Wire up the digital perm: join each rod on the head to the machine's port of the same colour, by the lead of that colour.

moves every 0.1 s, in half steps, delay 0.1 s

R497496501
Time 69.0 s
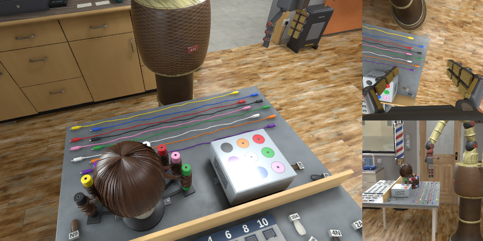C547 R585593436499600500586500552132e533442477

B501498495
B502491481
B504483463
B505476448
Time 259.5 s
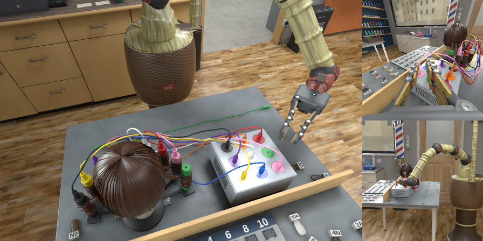C547 R574617349439525425422497563022e551526444

R518488635566536439500
R519516639563540431500
R517534639557542424500
R515548638548542425500
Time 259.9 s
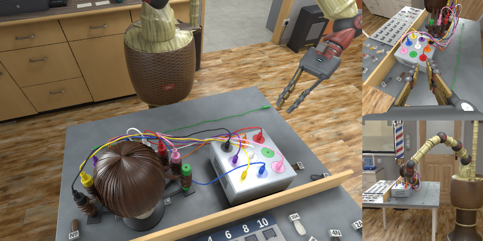C547 R578614376447575461438496578022e541502452

R513556633538540429500
R513562622527538440500
R511564606518532451500
R508562585512524466500
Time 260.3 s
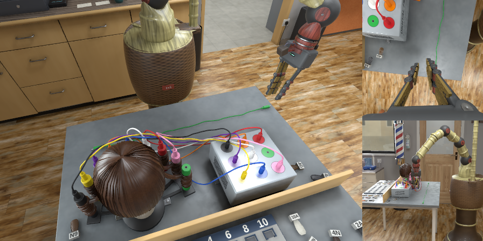C547 R581626403485599494460500592022e527489456

R507556563508514480500
R504546543505508489500
R502534527
R500520515
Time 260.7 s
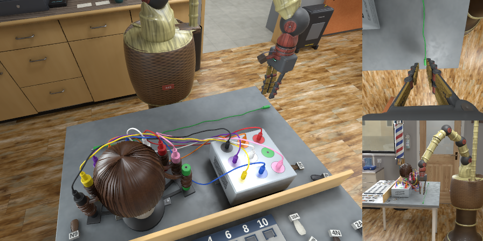C547 R583638417501600500472500596022e526489458

R497510507
R496502505
hold
hold
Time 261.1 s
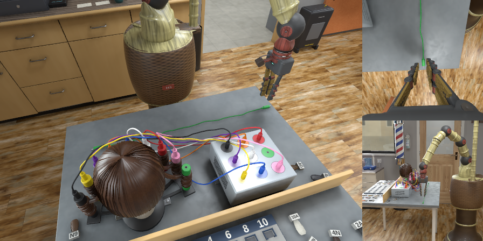C547 R584641419502600500472500596022e527490458

hold
R499512502
R499528502
R498548504
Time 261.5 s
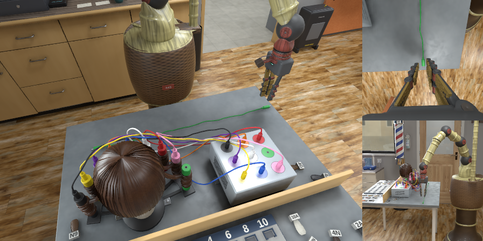C547 R584643419502600500472500596022e528490458

R501556503
R500554504
R498542504
R497526503
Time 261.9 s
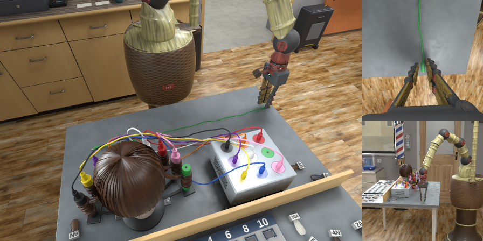C547 R584655420502600501472500596022e533498454

R497514501501500498478
R500506500
R498502499
R497500501
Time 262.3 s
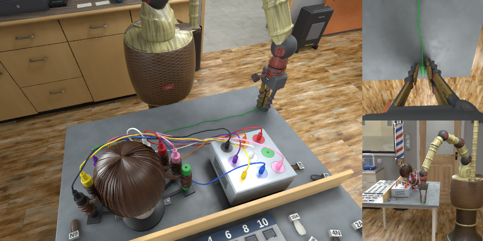C547 R584659420502600501472500596020e534501453

hold
hold
hold
hold
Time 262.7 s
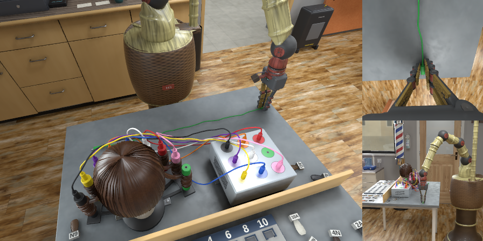C547 R584659420502600501472500596012e534501453

R499488502
R497474501500498500500
R498446495498496504500
R495422485498492510500
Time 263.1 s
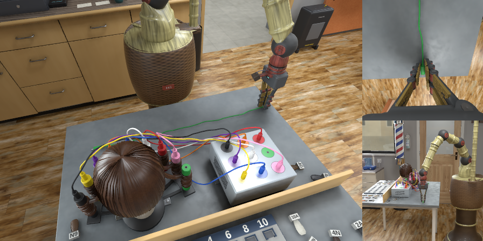C547 R584656420502600501471500596012e534500453

R496400468497482523500
R492390451496474535500
R490390429491468548500
R484398411483466558500
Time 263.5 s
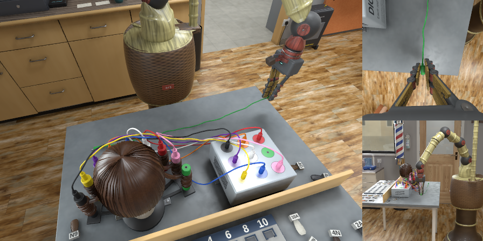C547 R583636412484599498458495591012e531493456

R481408399472464568500
R477416391462464573500
R472430383448468574500
R468444377439470570500
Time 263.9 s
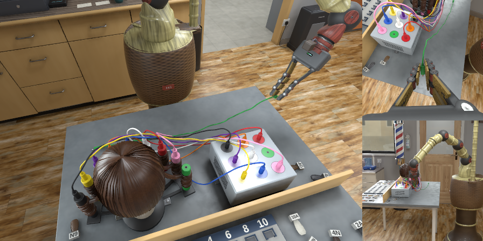C547 R579618390445578472441487580012e541500455

R465464373433474563500
R465484375434478555500
R463512385441482545500
R463534401450484533500
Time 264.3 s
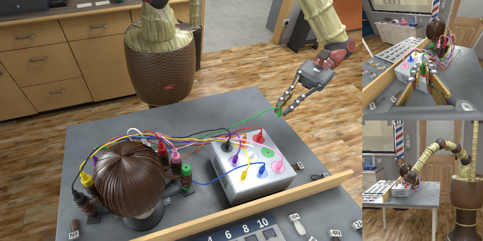C547 R572612364428530437433493574012e551519451

R466548424463488522500
R474550448478492512500
R482544471490494504500
R487534484
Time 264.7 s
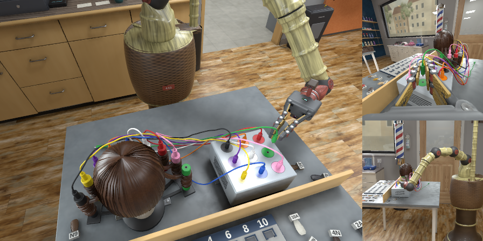C547 R567622350430505429429499570012e554540441

R490520492
R493508497500500500500
hold
hold
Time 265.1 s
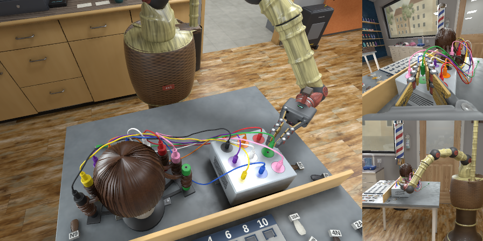C547 R565627348431504428428500569012e554545439

hold
R497502503
R495508502
R496514500
R496514500
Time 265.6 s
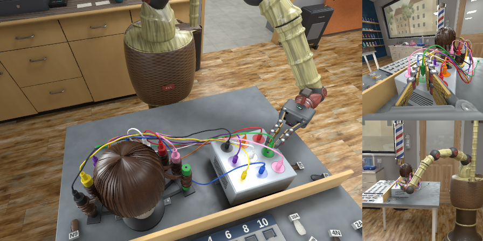C547 R565628348431504428428500569012e554546439

R497514501
R497514503
R497516501
R497520501
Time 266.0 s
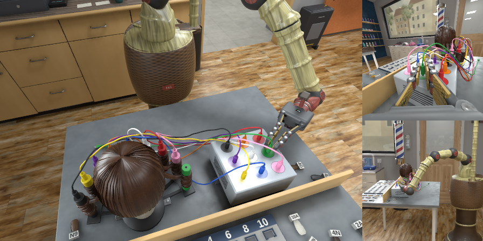C547 R565631348431504428428500569012e555549439

R497522501
R497524501
R496524498
hold
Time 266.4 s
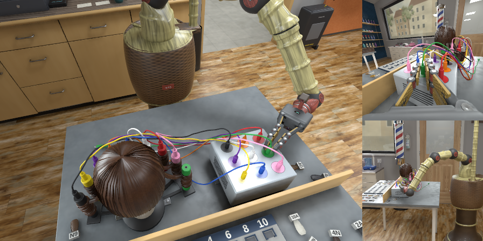C547 R565632348430502428428500570012e555552438

R496516500
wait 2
R497506501
R499498502
R499496502
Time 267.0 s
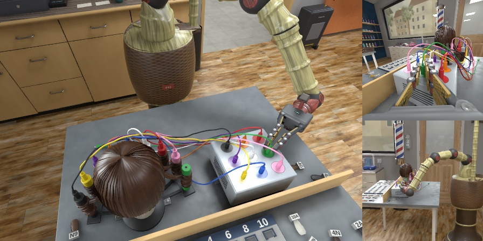C547 R565632348430502428428500570012e555553438

R499494502
hold
hold
R498494504499500497510
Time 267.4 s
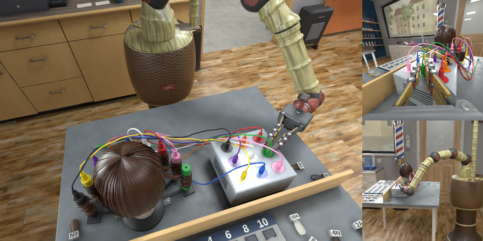C547 R565632348430504428428499570012e555551439

hold
hold
hold
hold
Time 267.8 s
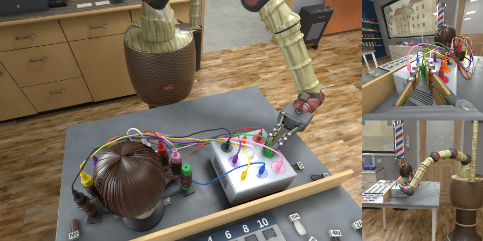C547 R565632348430504428428500570014e555550439

hold
R500496504
R506494511
R512484518501500498500
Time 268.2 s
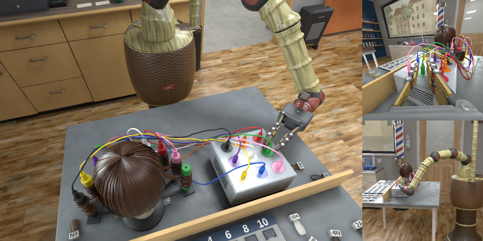C547 R565632348431504428428500570022e555550439

R516466524502502496500
R505438524501508492500
R484410517500514485500
R454396512500522474500
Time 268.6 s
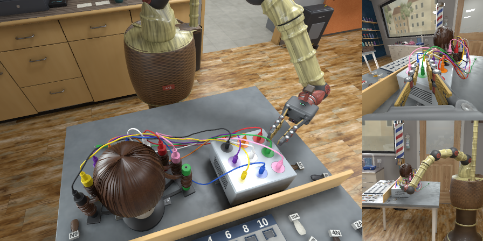C547 R568626353429506430430501571022e556544442

R422400511498532467500
R396416511496540462500
R378436513494546456500
R369450513491552453500
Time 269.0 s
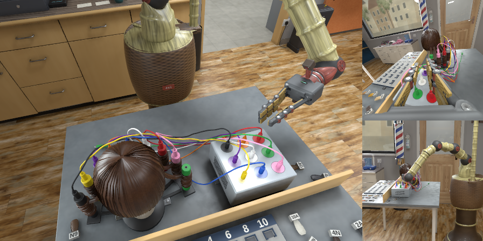C547 R555607355420522444447516583022e546521441

R365460514487558452500
R363468513483564452500
R361474512478570452500
R360478514474574453500
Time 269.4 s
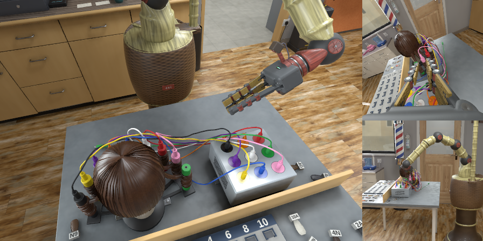C547 R528599358416547474491536593022e527503438

R360482514471578454500
R362486515470582457500
R362490515467584460500
R364494516464586466500
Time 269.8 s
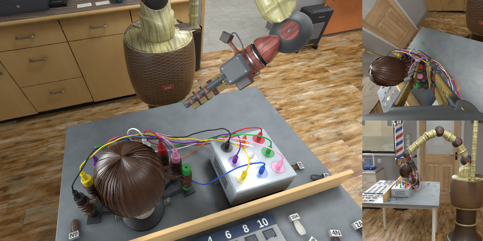C547 R499596361430571505552547572022e504489435

R363496517465586470500
R365500518466586473500
R368504517465586475500
R367510519468586478500
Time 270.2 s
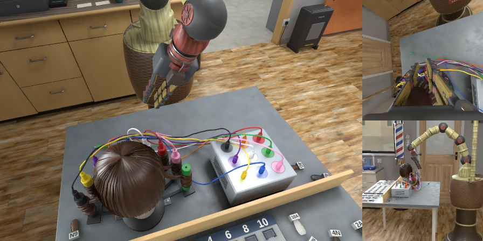C547 R471596364457588520590541513022e480480439

R367516519468586483500
R369526520469584485500
R373538519470580488500
R382552519474576489500
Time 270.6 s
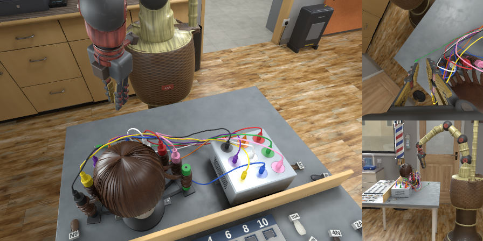C547 R443600368483597517582524448022e462476445

R395570518475570492500
R414586515478560495500
R436598513482550497500
R460596507488536497500
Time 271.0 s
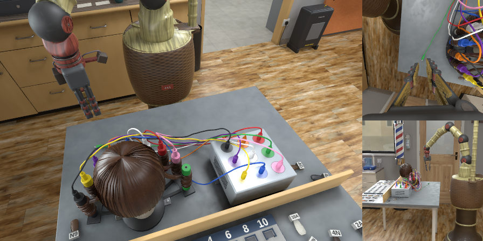C547 R420614372496600505546506411022e449478446

R481588505494520500500
R495572502496508500500
R501558503
R501542503
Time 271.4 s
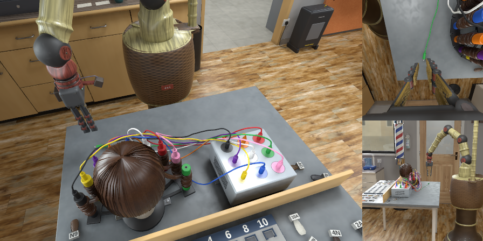C547 R414633373498600500528500404022e442486440

R501530503
R501518503
R503510503
R502502501499500502500
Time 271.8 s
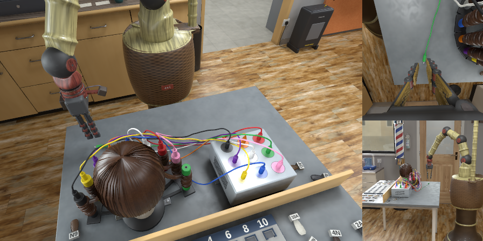C547 R414641373498600499528500404022e440490436

hold
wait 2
R501496503
R503496503
R505496504
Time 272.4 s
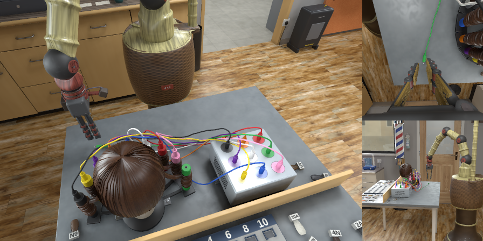C547 R414642373497600499528500404022e440491436

hold
hold
hold
R506508500500506500500
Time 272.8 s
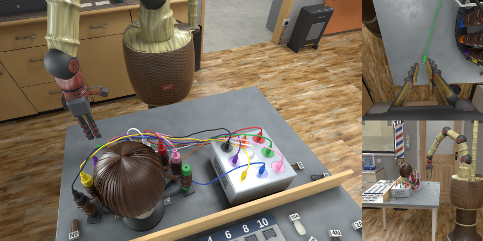C547 R415642373497600499528500404022e441491436

R513522499500514500500
R519538497500522500500
R521546496500528500500
R518544499500522500500
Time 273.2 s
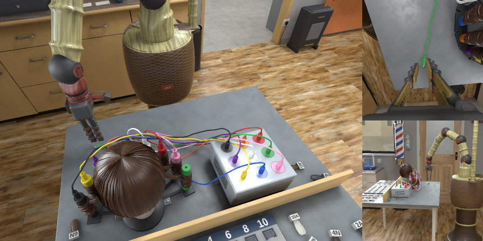C547 R417646372497600500519500402022e441493433

R511534500498512499500
R504526502498506499500
R501522503
R501518503
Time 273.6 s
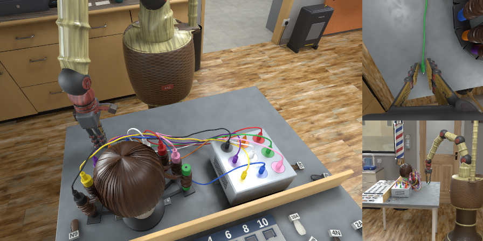C547 R419655372498600500508500400022e440499429

R502512501499500502478
R500506500
R501502503
R501500503
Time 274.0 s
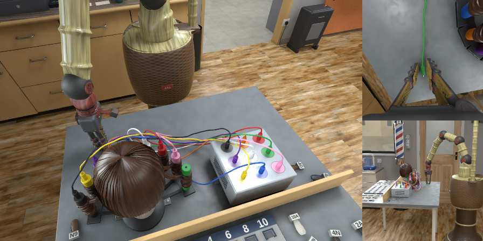C547 R419658371497600500507500400022e440501427

hold
hold
hold
hold
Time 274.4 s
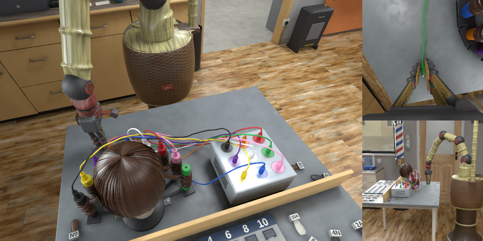C547 R419659371497600500508500400013e440502427

hold
R501486503
R500472504500498500500
R501442507504488502500
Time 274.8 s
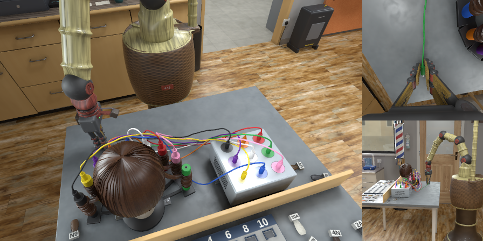C547 R419658372497600500508500400012e440501427

R501414509507476503500
R503386510515456506500
R508374512524436510500
R518370509531418513500
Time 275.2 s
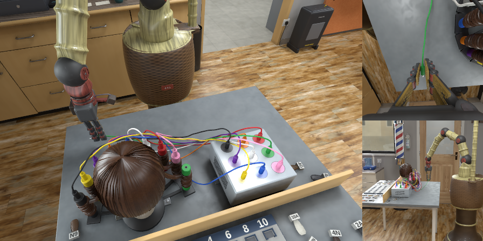C547 R419643373495600504525505403012e444492434

R528376505537410515500
R539388499538406518500
R551400493539404520500
R564412487540406523500
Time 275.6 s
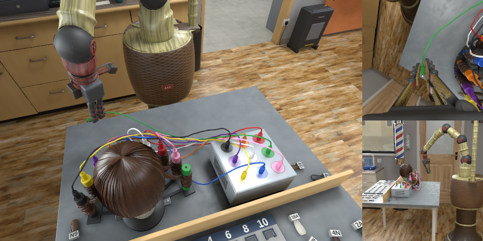C547 R424618373477596518574529439012e455482439

R572422482540406525500
R579436481541408527500
R584446478542408530500
R588454475541410532500
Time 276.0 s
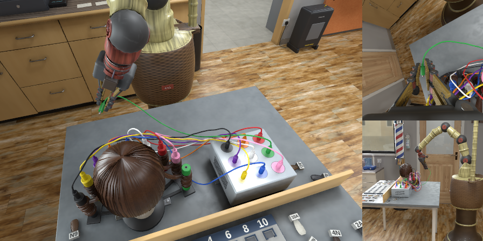C547 R438602369448583519586551508012e469479440

R589462474539412536500
R591468473539412542500
R593474469538412546500
R596478466534414549500
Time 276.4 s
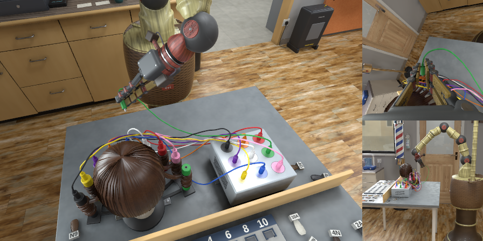C547 R457594363423564499545556569012e485481441

R598484462533418552500
R599492458529420557500
R602502451523420559500
R601520442518422561500
